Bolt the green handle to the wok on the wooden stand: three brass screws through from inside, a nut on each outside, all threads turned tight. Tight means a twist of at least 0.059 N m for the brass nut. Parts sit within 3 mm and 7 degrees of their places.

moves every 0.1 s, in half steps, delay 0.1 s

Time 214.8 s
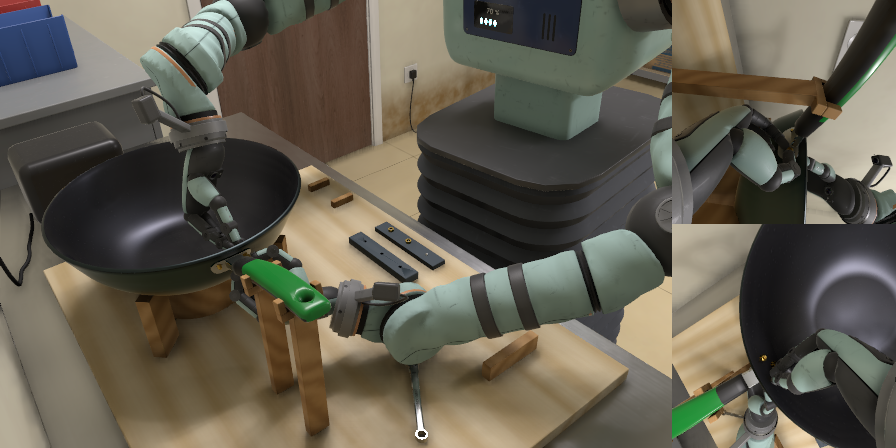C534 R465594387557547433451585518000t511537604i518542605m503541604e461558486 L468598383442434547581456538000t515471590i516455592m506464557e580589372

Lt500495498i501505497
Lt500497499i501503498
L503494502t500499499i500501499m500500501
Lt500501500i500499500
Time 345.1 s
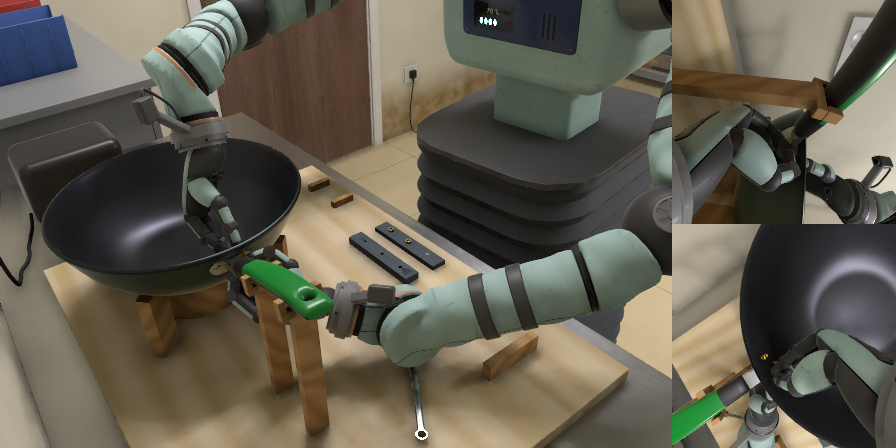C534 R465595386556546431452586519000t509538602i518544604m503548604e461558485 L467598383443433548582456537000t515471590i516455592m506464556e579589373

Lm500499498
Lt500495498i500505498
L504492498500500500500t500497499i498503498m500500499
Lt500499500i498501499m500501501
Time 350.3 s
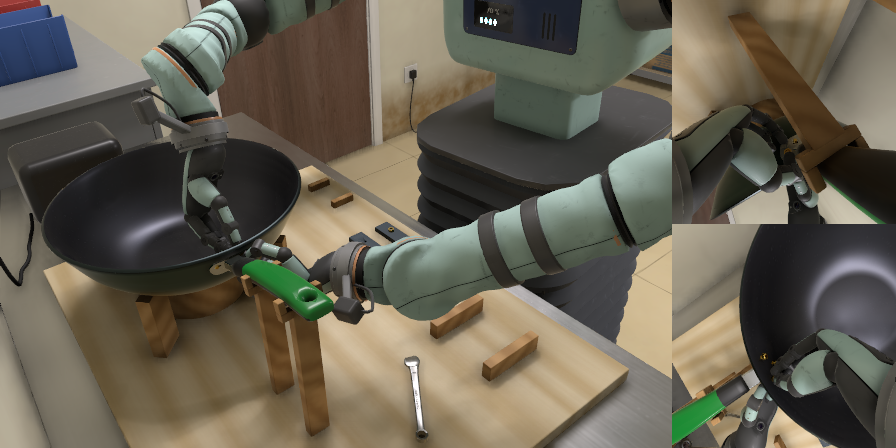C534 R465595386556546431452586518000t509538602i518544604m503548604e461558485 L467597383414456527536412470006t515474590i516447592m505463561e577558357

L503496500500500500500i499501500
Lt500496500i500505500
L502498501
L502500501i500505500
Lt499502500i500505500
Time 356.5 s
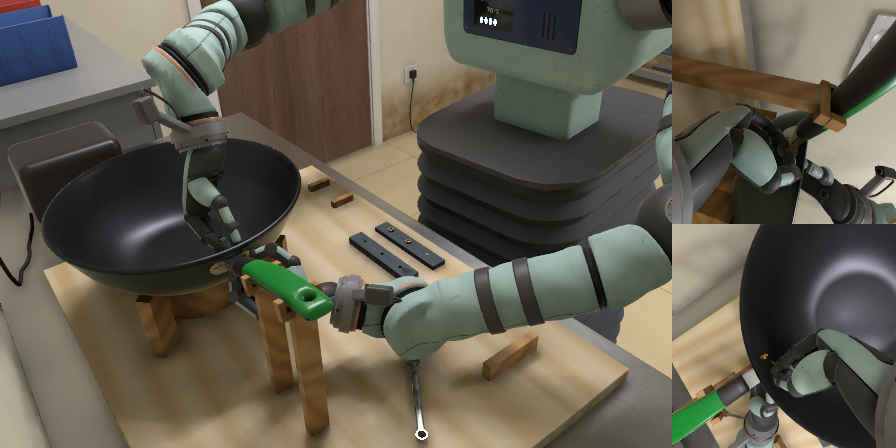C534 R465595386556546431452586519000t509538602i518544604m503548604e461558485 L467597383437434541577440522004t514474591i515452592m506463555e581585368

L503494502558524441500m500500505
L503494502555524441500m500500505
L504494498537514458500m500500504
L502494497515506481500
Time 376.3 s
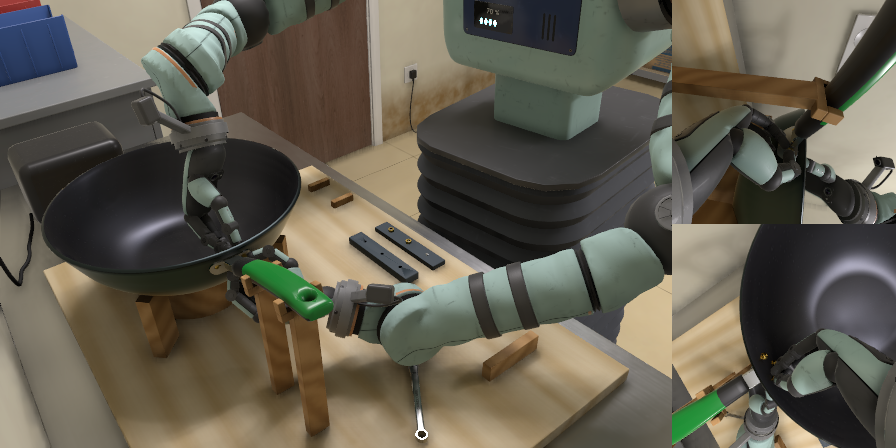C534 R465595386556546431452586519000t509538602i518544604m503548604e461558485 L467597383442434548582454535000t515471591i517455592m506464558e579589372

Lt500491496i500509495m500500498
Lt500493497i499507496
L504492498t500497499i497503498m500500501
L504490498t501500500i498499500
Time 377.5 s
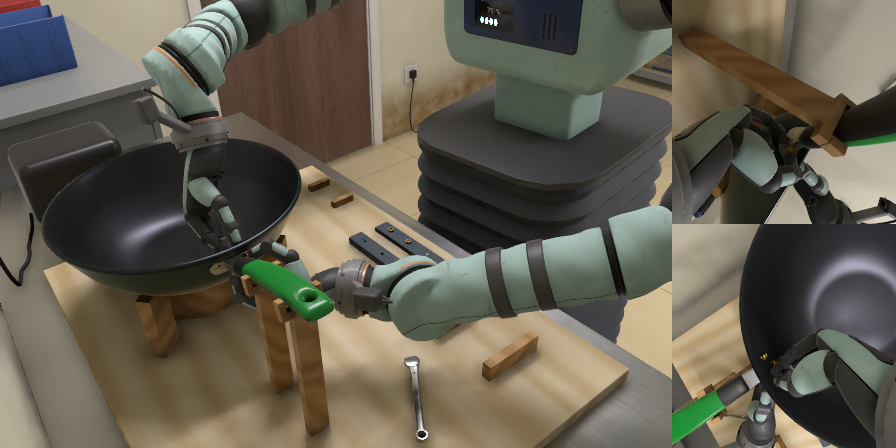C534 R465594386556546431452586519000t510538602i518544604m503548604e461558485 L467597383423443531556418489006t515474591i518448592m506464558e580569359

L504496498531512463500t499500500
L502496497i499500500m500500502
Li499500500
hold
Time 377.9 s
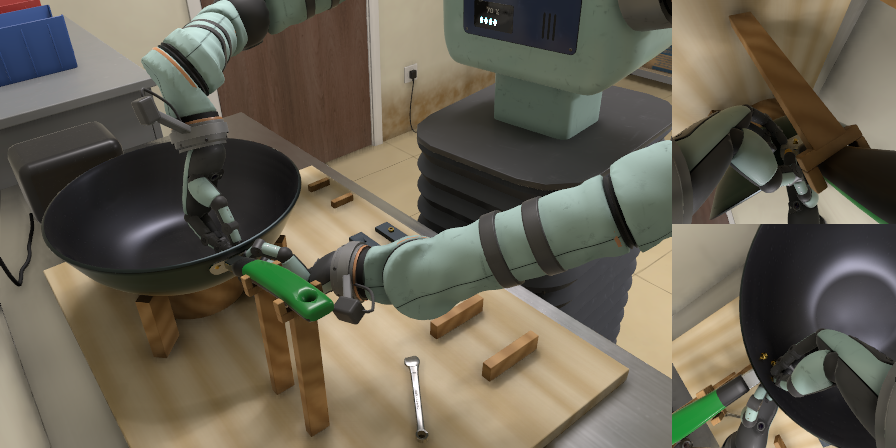C534 R465595386556546431452586518000t510538602i518544604m503548604e461558485 L467597383414456526536412469006t515474591i516447592m506464561e577559357

Lt500497500i500503500
Lt500495500i500505500
L502498501i500505500
Li500505500
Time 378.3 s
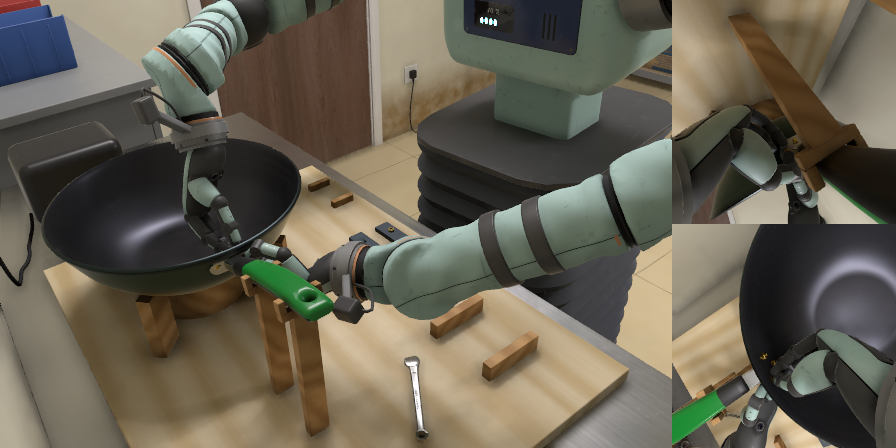C534 R465595386556546431452586519000t510538602i518544604m503548604e461558485 L467597383414456527536412470002t514471591i515450592m506464562e577558357

Lt500502500i501505500
Li501505500
L502498501496498505500t500500499i500501499
L500498503478492526500t500496498i500502498m500500499
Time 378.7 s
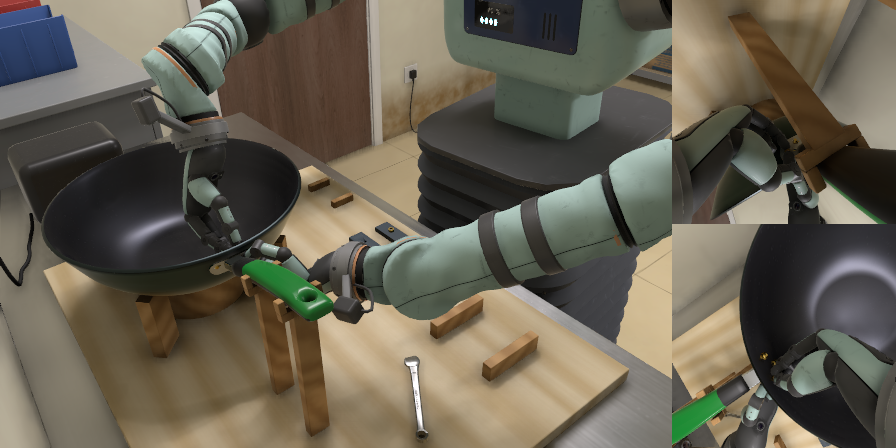C534 R465595386556546431452586519000t510538602i518544604m503548604e461558485 L467597383415456527536412470000t514472591i516455592m506464562e576559357

L499498502455484549500m500500498
L501500498445478559500t500494498i500503498m500500497
L501500496441474561500i501504498m500500497
L500498497439472557500t500494498i501505498m500500497
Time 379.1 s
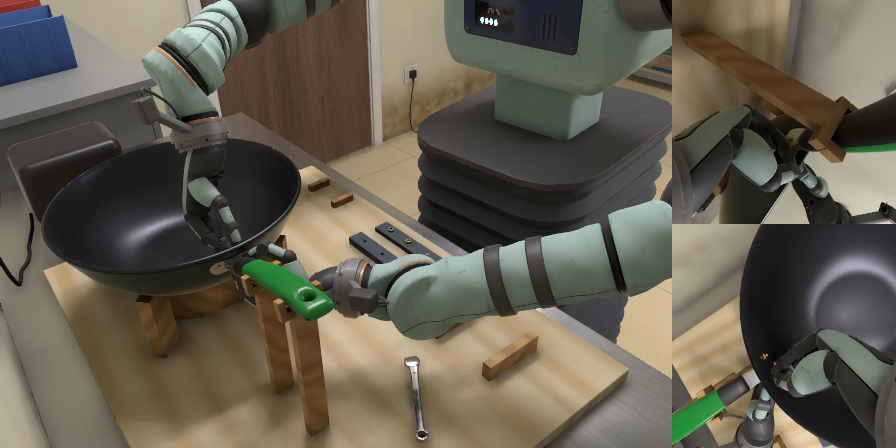C534 R465595386556547431452586519000t509538602i518544604m503548604e461558486 L467597383430438536567426504000t515471590i516455591m506464560e581577362

L501498498442474549500t501493497i501506497m500500497
L503498500464484530500
L503498500487494513500t500492496i501507496m500500498
Lt500491496i502508496m500499498
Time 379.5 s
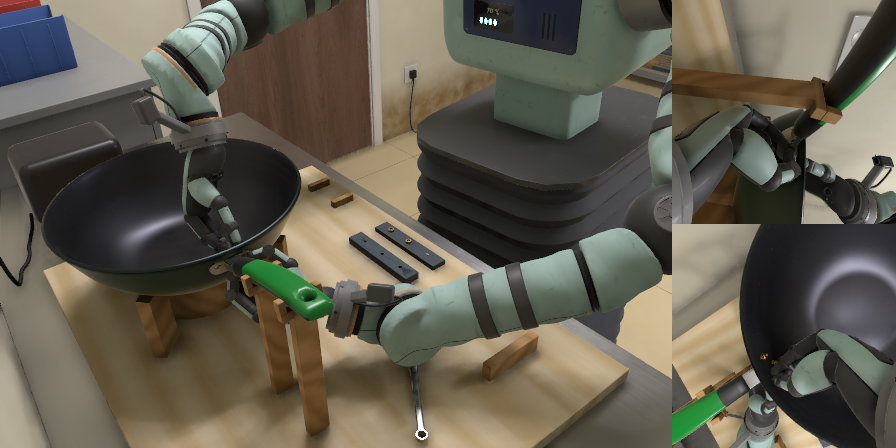C534 R465595386556546431452586519000t509538602i518544604m503548604e461558485 L467597383443434548582455536000t515471591i516455591m506464557e579589372

hold
Lt499495497i500505498m500500498
L502492497t500494497i497505497m500499498
Li498506496
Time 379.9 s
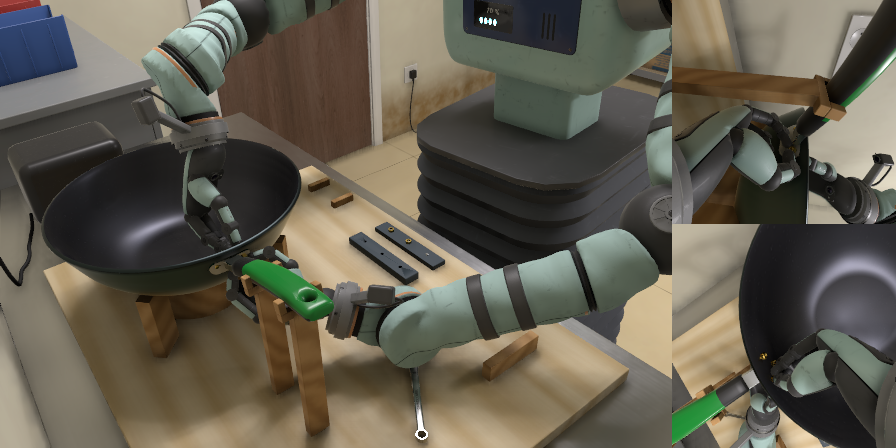C534 R465595386556546431452586518000t510538602i518544604m503548604e461558485 L467598383443433548582456536000t514471591i518455592m506463554e579589373

Lt501497499i501503499m500499500
L503494502t501500500i504500500m500501501
Lt501501500i503499500
L503492500501500498500t500503500i502498500
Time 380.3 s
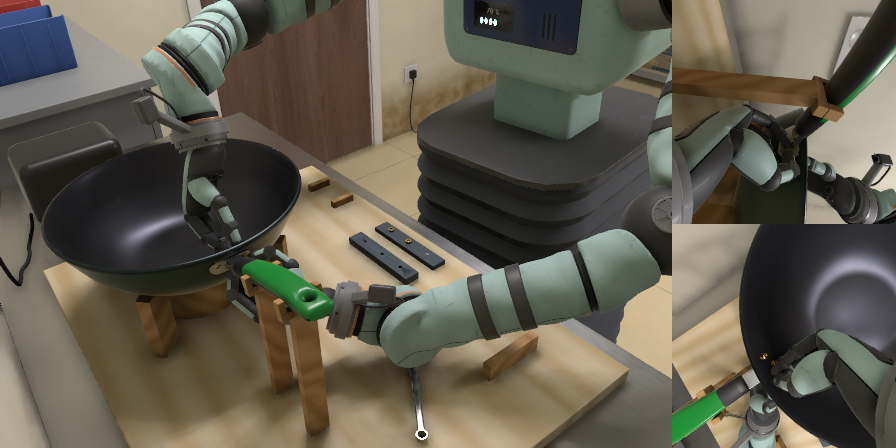C534 R465595386556546431452586518000t510537603i518544604m503548604e461558485 L467598384443433548582456536000t515471590i519454592m506463554e579589373

L504492498519508485500t500504500i501497500
L506492499544518463500t500505500i501493501m500500502
L506494499556524450500t500502500i500492501m500500503
L504496501560526445500i499493500m500500503
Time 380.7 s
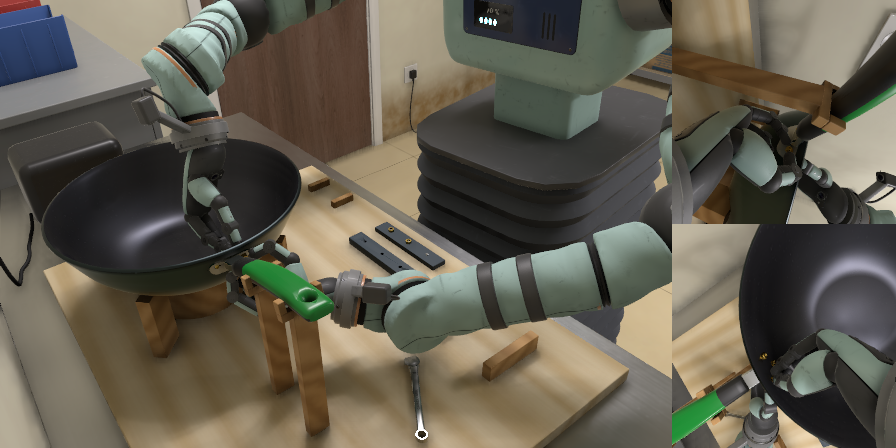C534 R465594386556546431452586518000t510538602i518544604m503548604e461558485 L467597384435435539574435517006t515475590i520450592m506463555e581586368

L504496501559524442500t500499500i498498500m500500503
L504494501556522440500i498500500m500500503
L504494498537516455500i498501500
Li498501500m500500503
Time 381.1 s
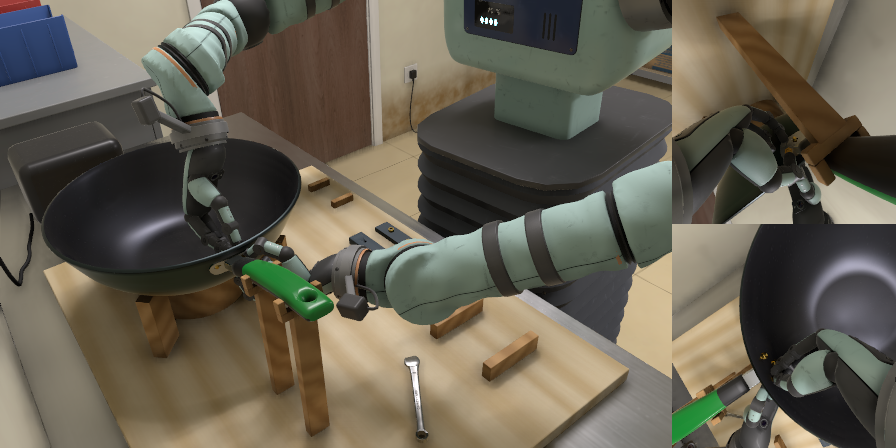C534 R465595386556546431452586519000t510538602i518544604m503548604e461558485 L467597383415455527538412471007t515474590i518446592m506463560e577560357

L503496500501502496500
Li498501500
L503498500500500500500
hold
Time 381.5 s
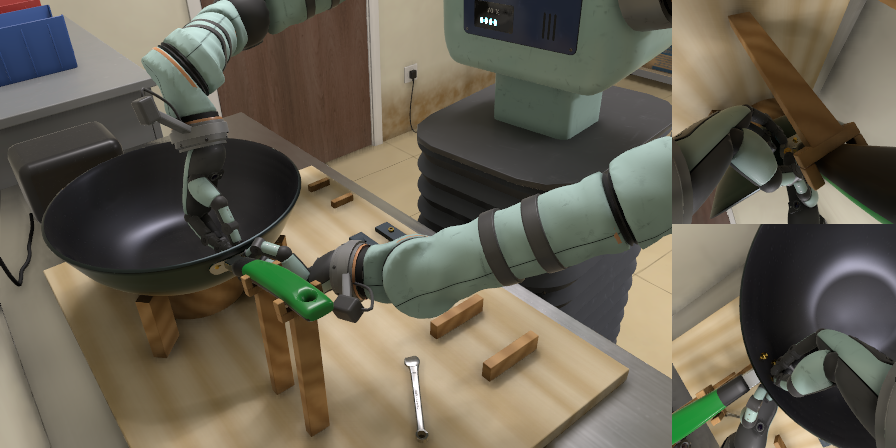C534 R465595386556546431452586519000t510538602i518544604m503548604e461558485 L467597383414456527536412470006t515474590i516447592m506463562e576558357

Lm500500501
hold
hold
hold
hold
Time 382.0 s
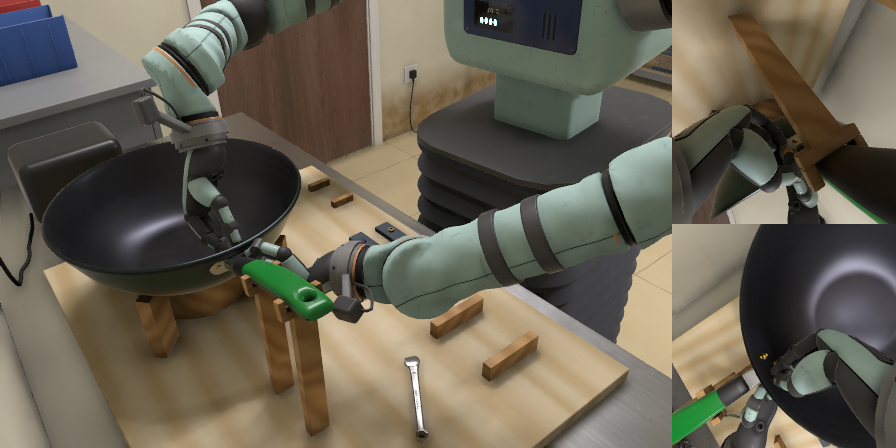C534 R465595386556546431452586519000t510538602i518544604m503548604e461558485 L467597383414456527536412470006t515474590i515448592m506463562e576558357

hold
hold
Li500501500
L502500501t500496500i500505500
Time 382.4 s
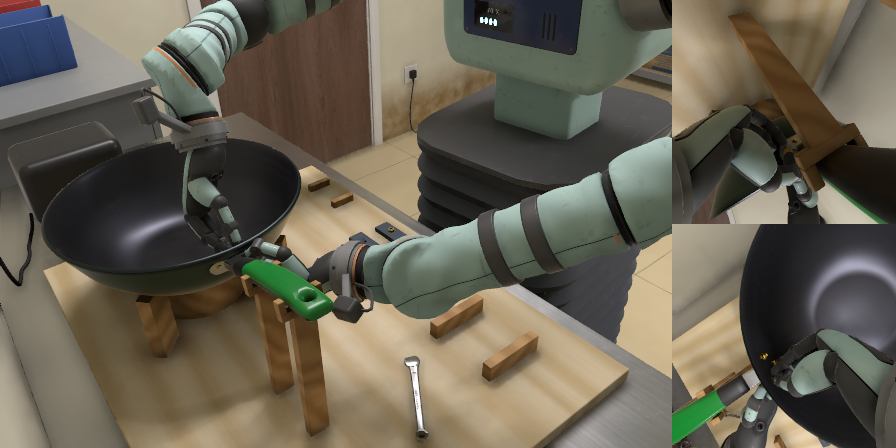C534 R465595386556546431452586519000t510538602i518544604m503548604e461558485 L467597383414456527536412470006t515474590i515448592m506463562e576558357

hold
Lt500496500i501505500
Lt500502500i501505500
L502498501496498505500i501505500
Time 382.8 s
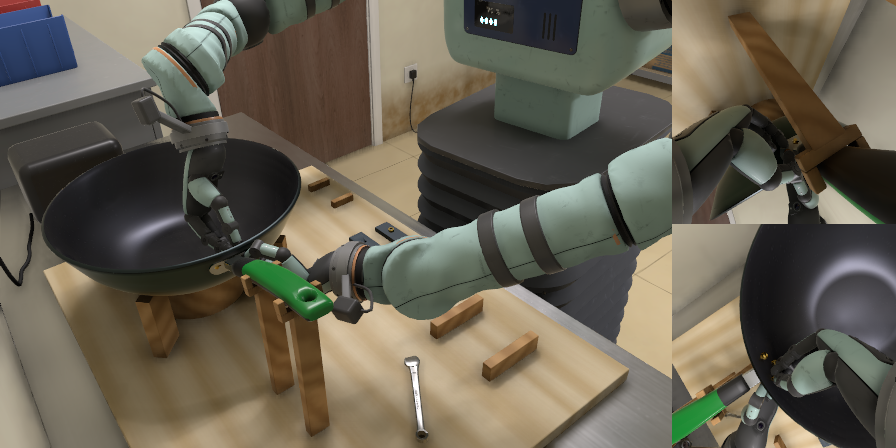C534 R465595386556546431452586519000t510538602i518544604m503548604e461558485 L467597383414456527536412470001t515472591i516453592m506463562e576558357

L500498503477492527500t500499499i500501499
L500498500457484550500t500494498i500504497m500500499
L501498496445478559500i500503498m500500497
L501500496441474558500e510606556
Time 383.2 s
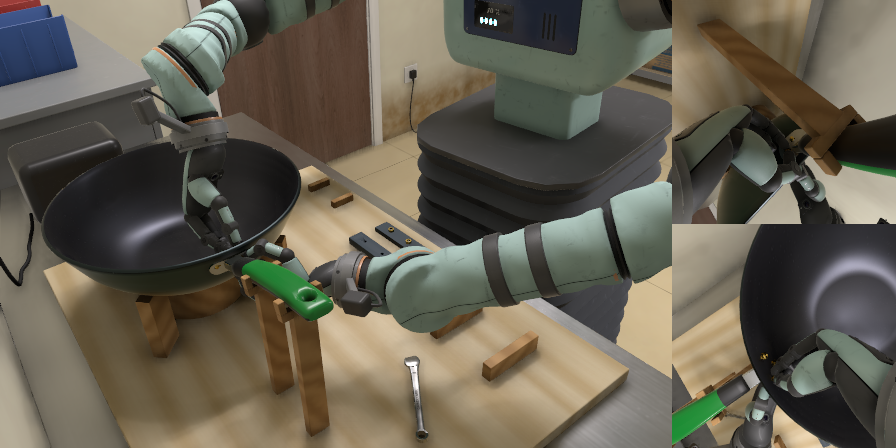C534 R465595386556546431452586519000t509538602i518544604m503548604e461558486 L467597383427440534563422499000t515472591i516455591m506463561e581576362

L500500497439472557500i501504498m500500497
L501498498443474552500t501494497i501505497m500500497
L503498500466484532500t501493497i501506497
L504498501489494511500t501492497m500500498
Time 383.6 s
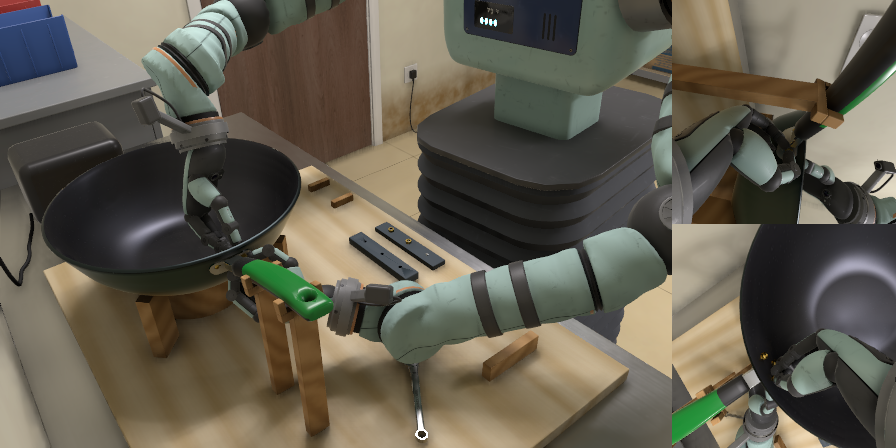C534 R465595386556546431452586519000t509538602i518544604m503548604e461558485 L467597383442434547582453534000t515472591i516455592m506463558e580588371

Lt500492496i501507496m500500498
Lm500500498
L502496501t500495497i501505497m500500497
Lt500496498i501504498m500500499
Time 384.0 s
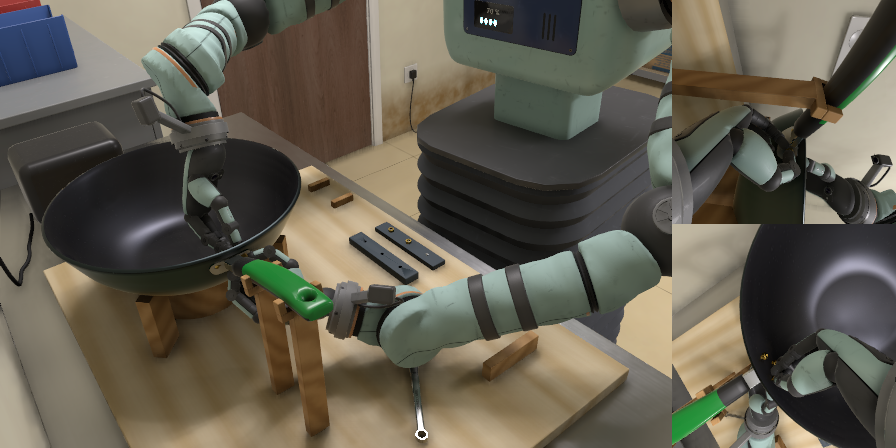C534 R465595386556546431452586519000t509538602i518544604m503548604e461558485 L467597383443433548582456536000t515471591i516455592m506463556e579590373

L504496501t500499500i500501500m500500501
L504494501t500501500i500499500
Lt500502500i500498500
L503494502505502496500t500503500i500498500
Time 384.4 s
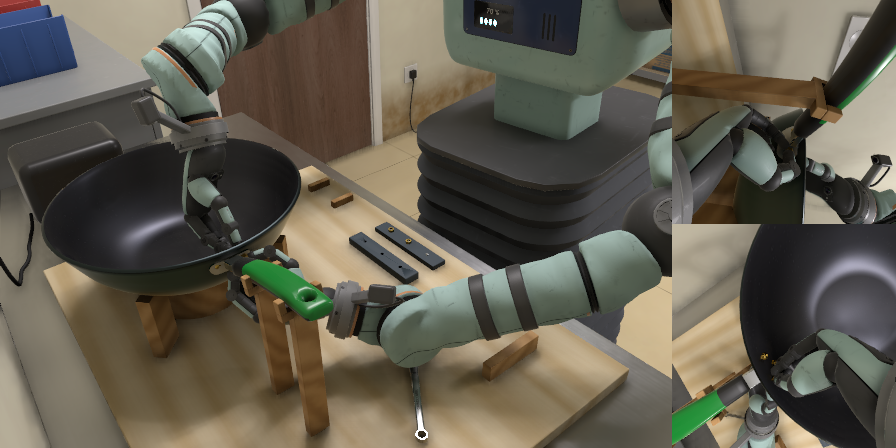C534 R465595386556546431452586519000t509538602i518544604m503548604e461558485 L467597383443433548582456536000t515471591i516454592m506463556e579590373

L503496502528512476500t500503500i499497500
L504496501551522456500t500504500i499495500
L506496502559524447500t500501500i499495500m500500501
L506494502558524444500m500500503
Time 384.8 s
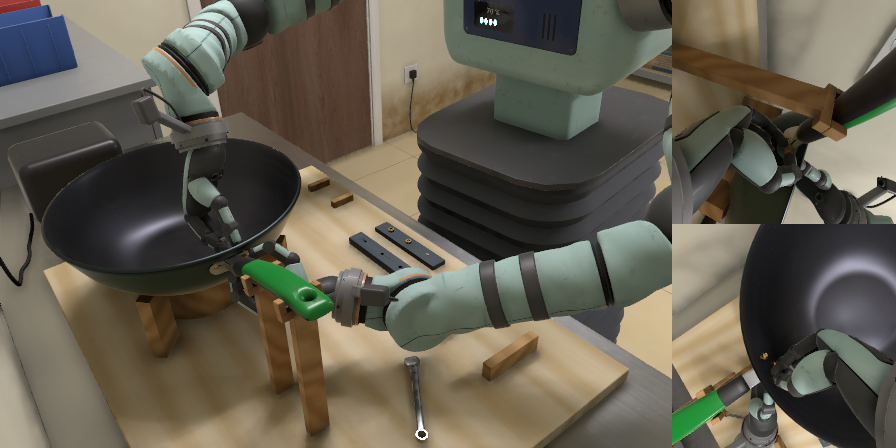C534 R465595386556546431452586519000t509538602i518544604m503548604e461558485 L467597383433436537572431512006t515475591i515450592m506463556e582585367

L503494502558524441500m500500504
L503494500550522445500t500499500m499500504
L502494497528512466500
Lm500500502
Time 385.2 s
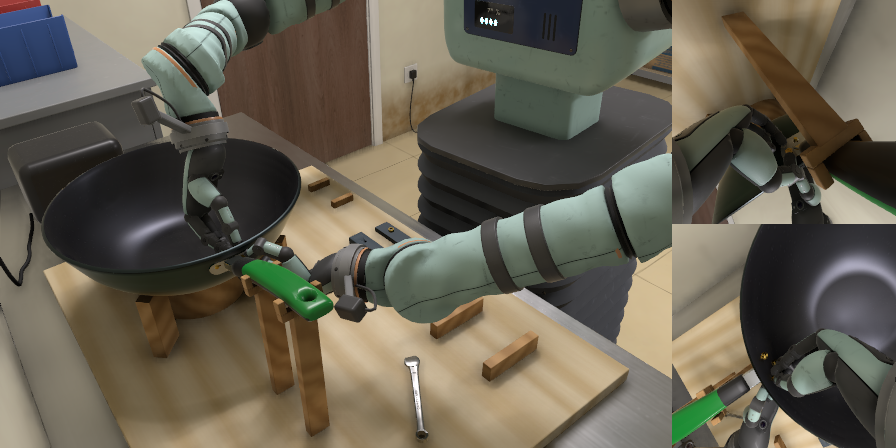C534 R465595386556546431452586519000t509538602i518544604m503548604e461558485 L467597383415454527538412471007t515474591i515447592m505463560e578562357

hold
Lm500500501
L503496500500500500500
hold
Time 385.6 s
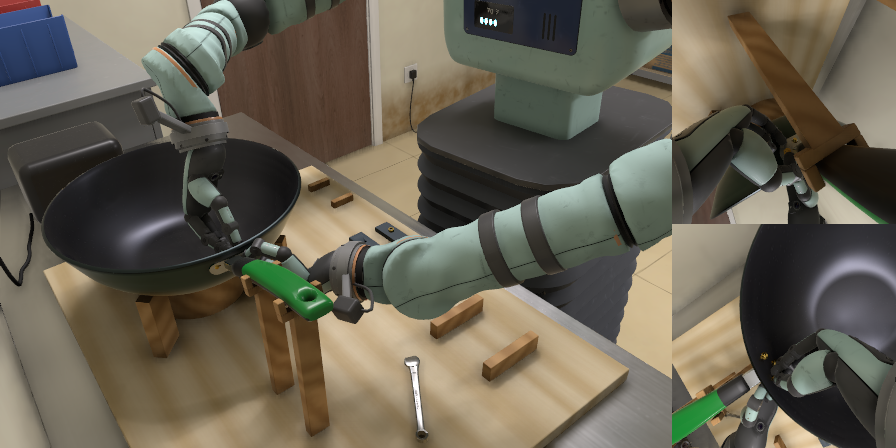C534 R465595386556546431452586519000t509538602i518544604m503548604e461558485 L467597383414456527536412470006t515474591i515447592m505463562e577558357

hold
hold
hold
hold
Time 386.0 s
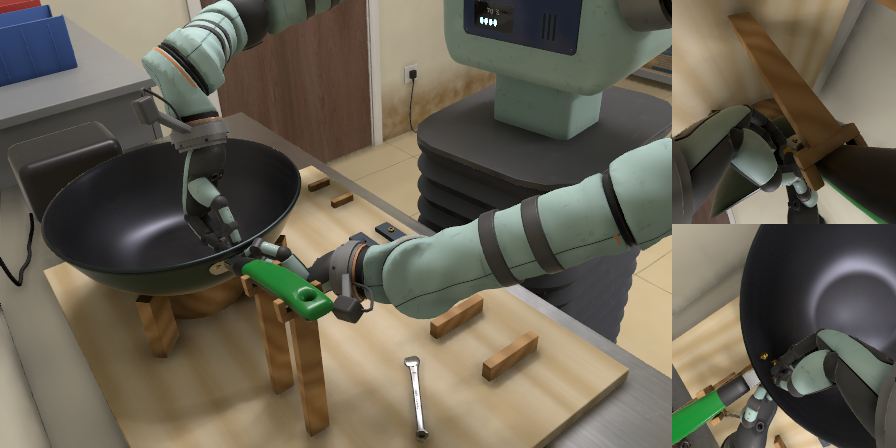C534 R465595386556546431452586519000t509538602i518544604m503548604e461558485 L467597383414456527536412470006t515474591i515447592m505463562e577558357

hold
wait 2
L503500500t500496500i501505500
hold
Lt500496500i501505500
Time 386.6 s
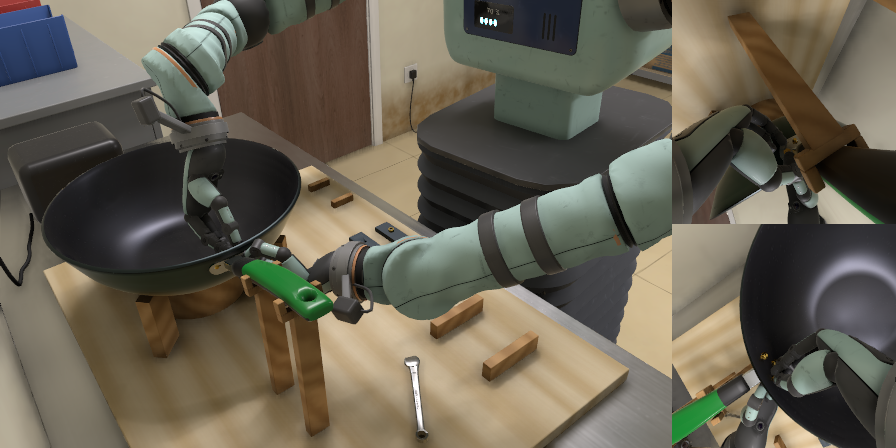C534 R465595386556546431452586519000t509538602i518544604m503548604e461558485 L467597383414456527536412470004t515472591i515449592m505463562e576558357

L502498501t500502500i500505500
L502498501i500505499
L502498501496498505500t500501499i500503499
L500498503477492527500t500496498i500502498
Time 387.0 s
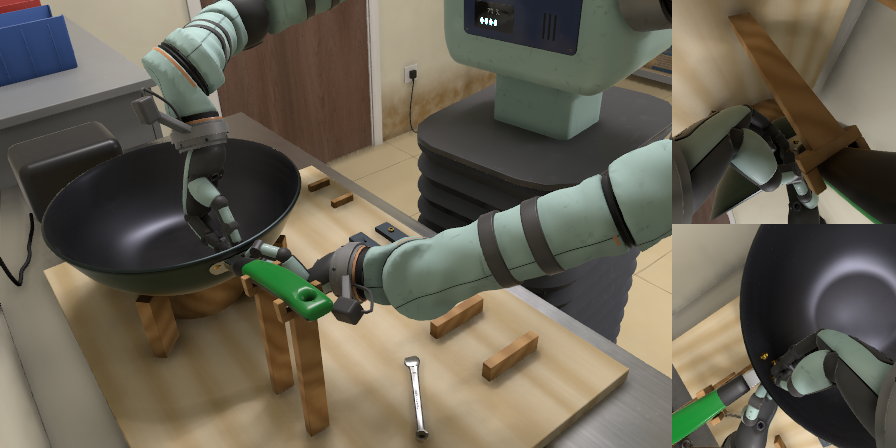C534 R465595386556546431452586519000t509538602i518544604m503548604e461558485 L467598383415456527536412470001t514473591i516455592m505463562e576559357

L500498500455484549500t501493497i501504497m500500498
L502498497445478559500i501504498m500500497
L502498497442474559500i501505498
L500498497439472557500i501506497m500500497
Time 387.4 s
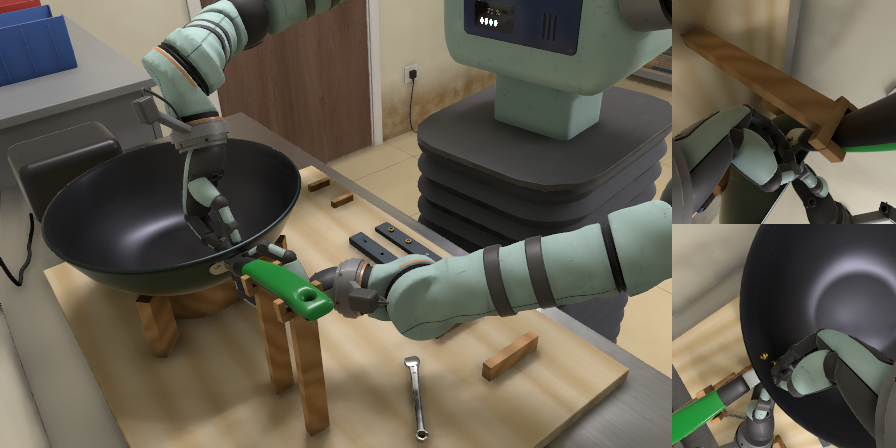C534 R465595386556546431452586519000t509538602i518544604m503548604e461558486 L467597383430438536567426504000t515471590i516454592m505463560e581577362

L500498497441474551500t500493497i501507496
L503498500466484532500i501508496m500500497
L503498500490494510500t500492497
Lt499495498i501506497m500500497
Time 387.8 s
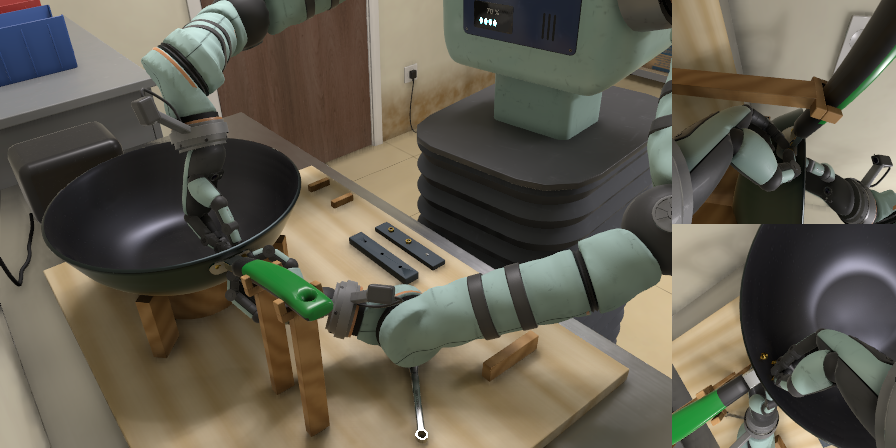C534 R465595386556546431452586519000t509538602i518544604m503548604e461558485 L467597383443433548582456536000t515471590i516454592m505463557e579589372

Lt499496498i501505497
Li501504498
L504496501t500499499i500501499m500500501
L504494501t500501500i500499500
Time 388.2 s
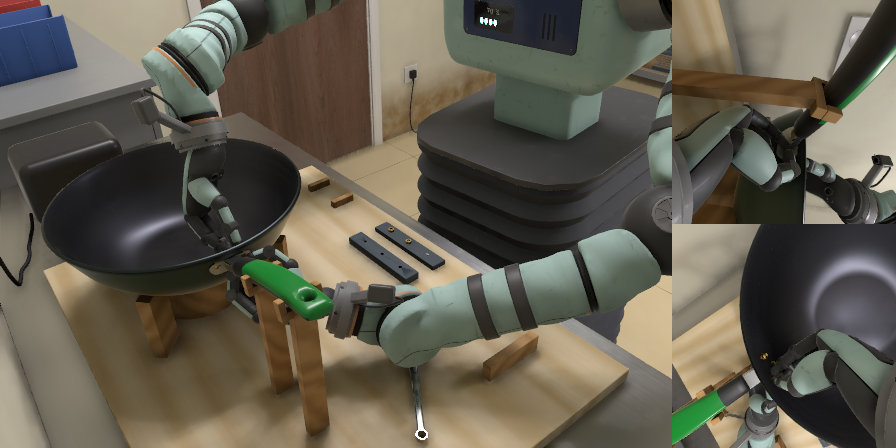C534 R465595386556546431452586519000t509538602i518544604m503548604e461558485 L467597383443434548582455536000t515471591i516455592m505463554e579589372

Li500499500
L504496501504502498500t501503500i500498500
L504496501526512479500t500504500i499497500
L503494502550522458500t500504500i499496500
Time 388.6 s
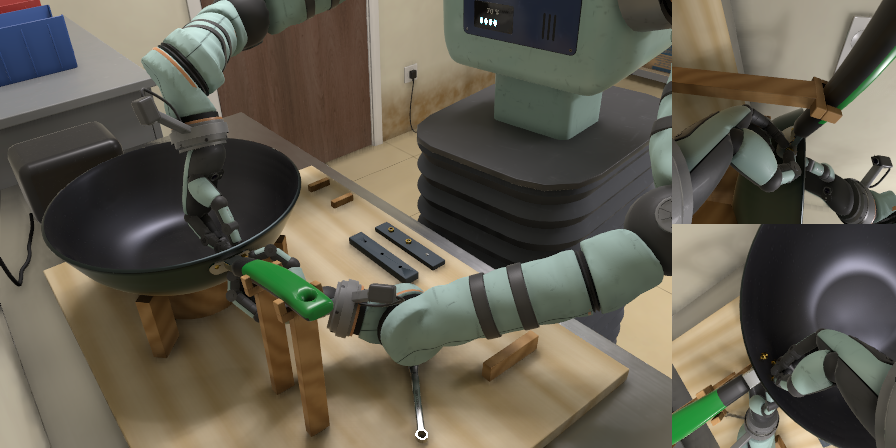C534 R465595386556546431452586519000t509538602i518544604m503548604e461558485 L467597383442433546581451533002t515472590i516453592m505463556e579589372

L506494502559524447500t500502500i499495500m500500502
L506496502558524444500t499500500m500500504
L503494502557524443500m500500505
L503494500553522444500m500500504
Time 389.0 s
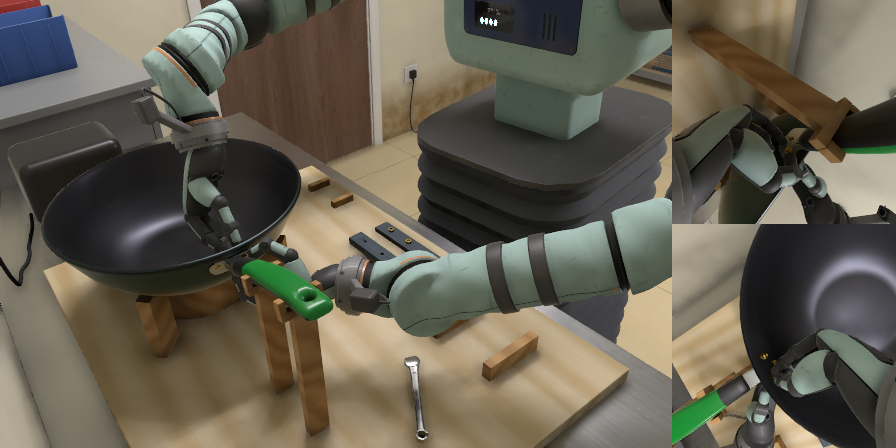C534 R465595386556546431452586519000t509538602i518544604m503548604e461558485 L467597384423444531556418490007t515475590i515448592m505463558e582576362

L504494498531512463500t500499500m500500502
Lm500500502
L503496500501502498500
hold
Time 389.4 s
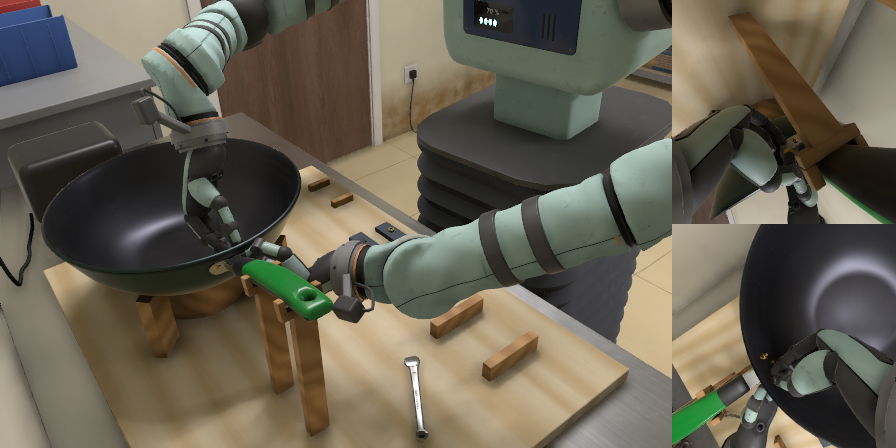C534 R465595386556546431452586519000t509538602i518544604m503548604e461558485 L467597383414456527536412470006t515474590i515447592m505464562e577558357

hold
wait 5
L502498501t500498500i501504500
Lt500496500i501505500
L502498501i501506500
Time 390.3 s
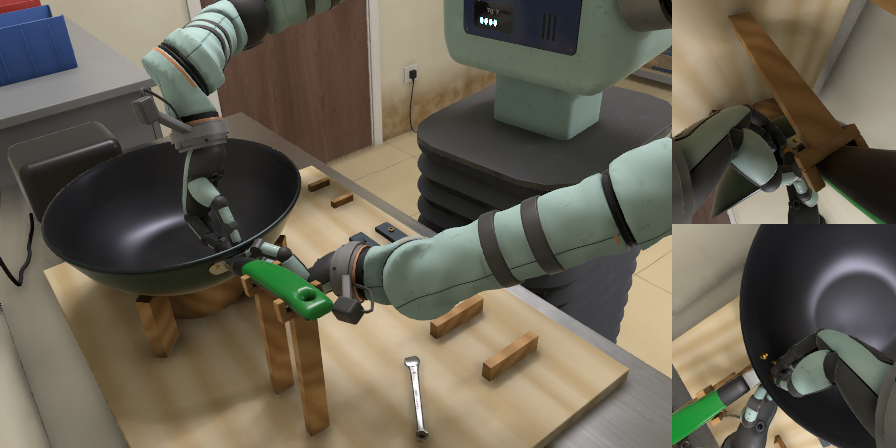C534 R465595386556546431452586519000t509538602i518544604m503548604e461558485 L467597383415456527536412469005t515473590i515448592m505464562e576558357

Lt500497500i500506500
Lt500502500i500505499
L502498501495498504500t500501499i500501499
L499498502475492526500t500497498i500503498m500500499
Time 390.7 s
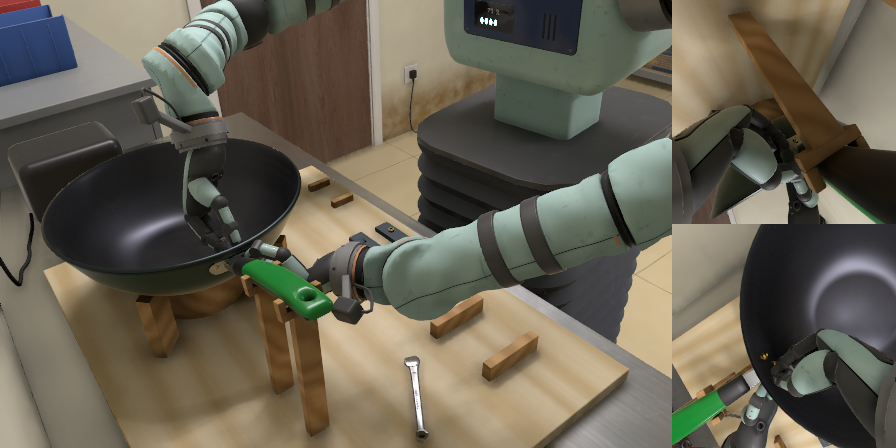C534 R465595386556546431452586519000t510538602i518544604m503548604e461558485 L467597383415456527536412469000t515471591i516454592m505464562e576558357

L500498500457484550500m500500498
L501500498445478559500t500495499i500503499m500500497e525624547
L501500496441474558500t500495498i501504498m500500497
L500498497439472557500t500494498i501505498m500500497
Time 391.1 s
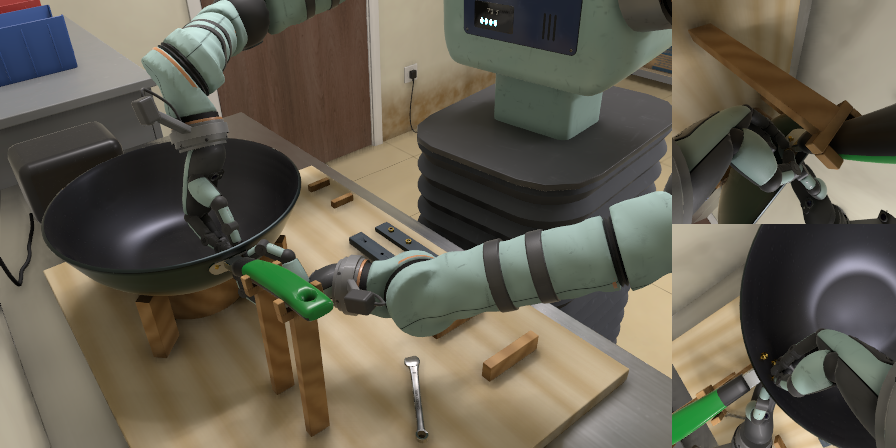C534 R465595386556547431452586519000t509538602i518544604m503548604e461558486 L467597383430439536567426505000t515471590i516455591m505463560e581582365

L501498498443474552500t500493497i501506497
L502498501466482532500t501493497m500500498
L502498501t500492496i501507496m500500498
Lt500491495i501508496m500500498
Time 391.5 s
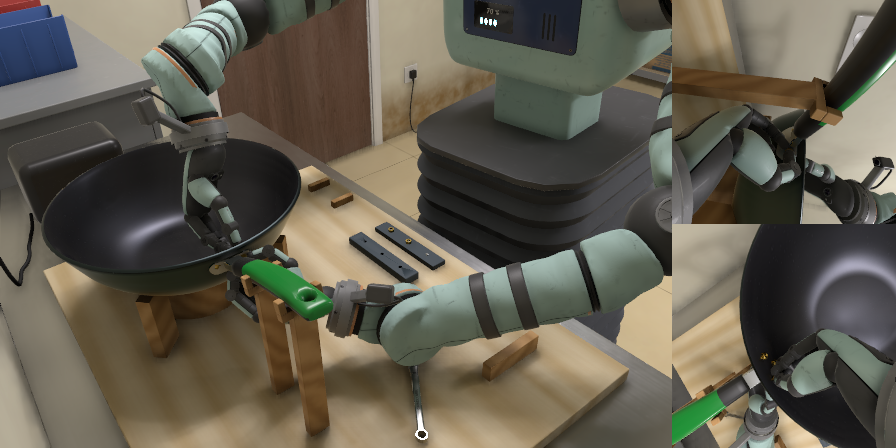C534 R465595386556546431452586519000t509538602i518544604m503548604e461558485 L467597383442434548582455536000t515471591i516455591m506463558e579590372

L504496501500500500500t500490495m500500498
hold
Lt500489494i502510495m500499498
hold
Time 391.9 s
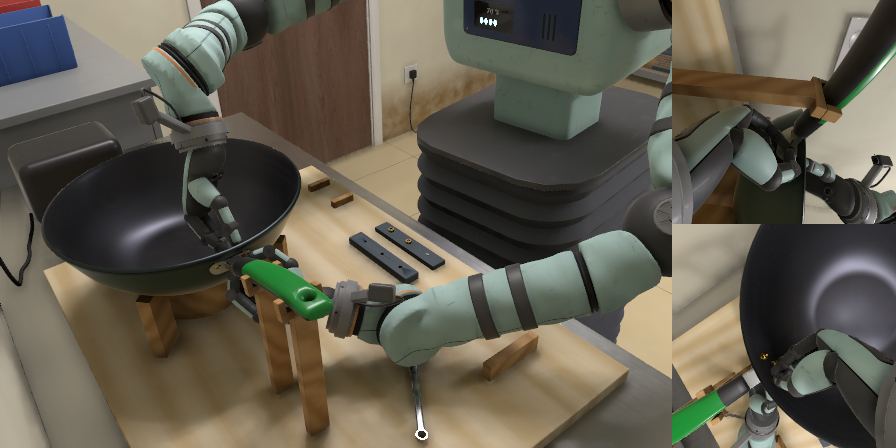C534 R465595386556546431452586519000t509538602i518544604m503548604e461558485 L467597383442434548582455536000t516471591i516455592m506463555e579590373

Lt500491495i501508496
Lt500497499i500503499m500501501
Lt500501500i500499500m500501501
L503494502t500502500i500498500
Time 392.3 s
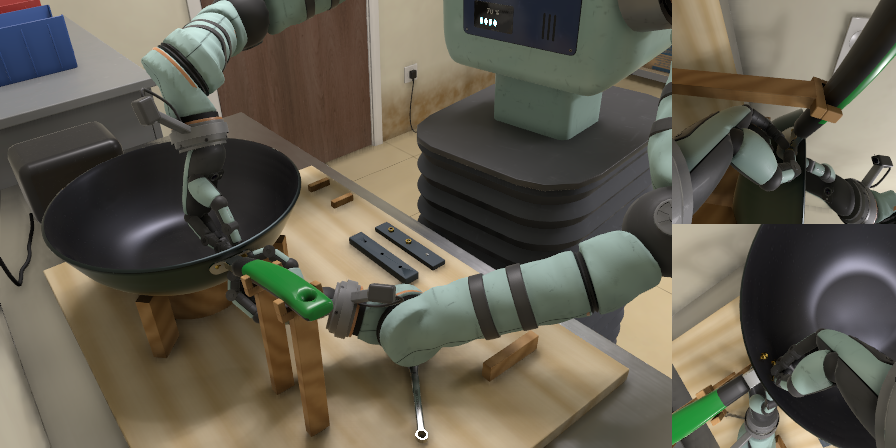C534 R465595386556546431452586519000t509538602i518544604m503548604e461558486 L467597383442434548582455536000t516471591i516455592m506463554e579590373

L503494502504502498500t500503500i500497500
L504494501526512479500t500503500i500497500
L504494501550522458500t500504500i499495500
L504496501559526447500t500502500
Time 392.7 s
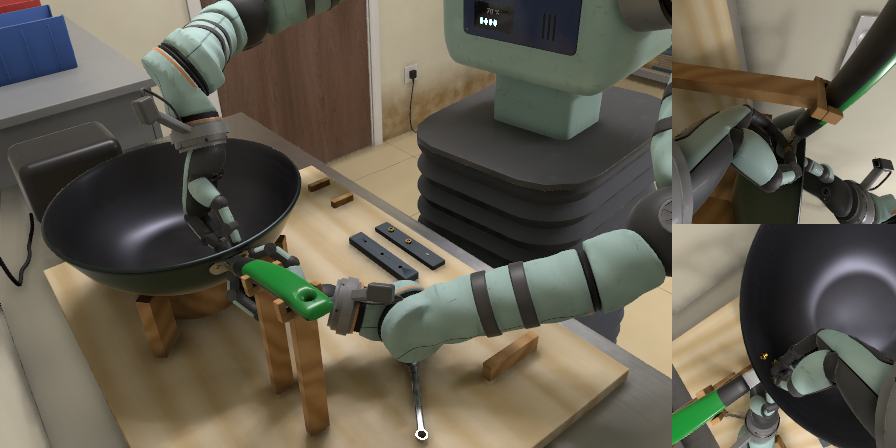C534 R465595386556546431452586519000t509538602i518544604m503548604e461558485 L467597383440433544580447529003t515473591i516452592m506463555e580588370

L504496501558526444500t500501500i499496500m500500502
L503494502558524441500t500499500i500498500m500500504
L504494501551520443500m500500505
L504494498530512465500t499499500
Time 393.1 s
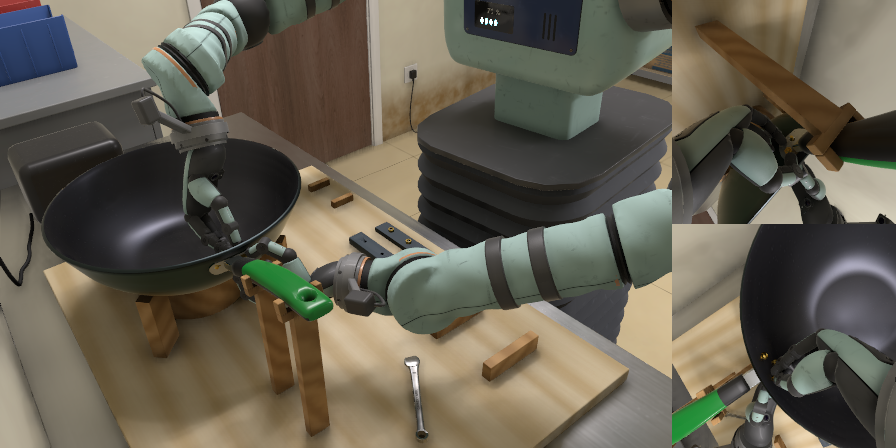C534 R465595386556546431452586519000t509538602i518544604m503548604e461558485 L467597383419449528546414478007t515475591i515447592m506464557e578563357

L502494497510504487500m500500503
Lm500500502
hold
L502498501t500498500i500503500m500500502
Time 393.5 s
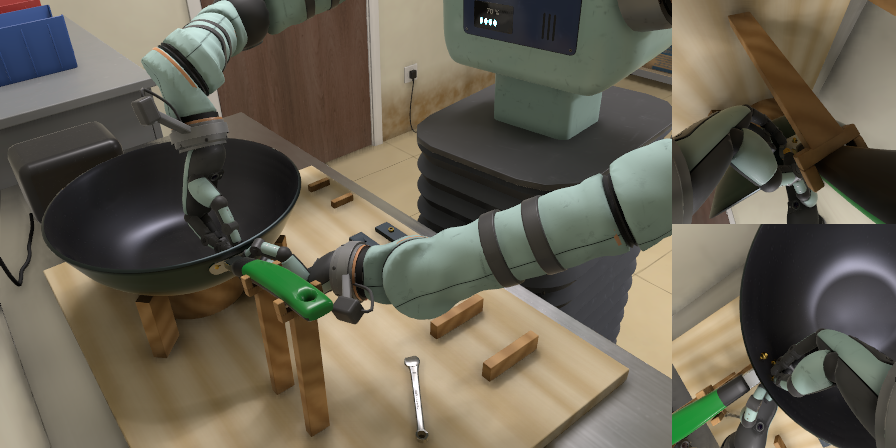C534 R465595386556546431452586519000t509538602i518544604m503548604e461558485 L467597383414456527536412469006t515474591i515447592m506464561e577558357

Lt500495500i500505500
L502500501
Li500505500
Lt501502499i501505500
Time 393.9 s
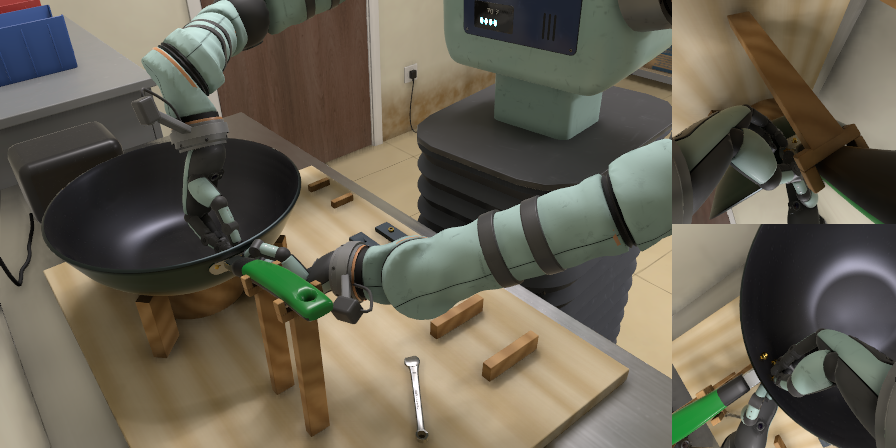C534 R465595386556546431452586519000t509538602i518544604m503548604e461558485 L467597383414456527536412470002t514471591i515451592m506464563e576558357

L502498501i501505500
L502498501496498505500t500499499i500501500
L500498503477492527500t500494498i500503498m500500499
L499498502455484549500t500493498i500503497m500500497
